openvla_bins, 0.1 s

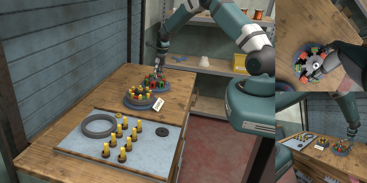R 114 -99 1300, -23 96 -14, 26 20 95, 96, tips 15 -12 123, 21 106 124, 5 107 125. Base. Camera 571, 3 -89 -46

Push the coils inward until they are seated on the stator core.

127 125 132 129 114 121 255 128 128 128 128 128 128 128 128 128 128 128 128
